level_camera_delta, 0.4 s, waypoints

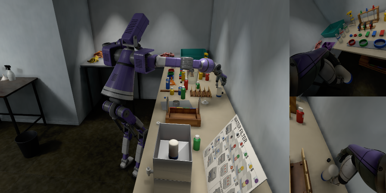R 635 711 1662, 0 100 0, 86 -1 51, 57, tips 15 11 124, 24 83 126, 6 83 126, -10 40 66. L -50 585 2261, 0 100 0, -69 0 -72, 34, tips 15 -21 124, 24 -71 125, 6 -71 125, -10 -43 56. Base. Camera 818, -2 43 90, 100 4 0

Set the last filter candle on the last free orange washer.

R500528500500500500501t500500500i500500500m500500500r500500500 L500499500500500501486t502474493i499513497m500511497r500500500
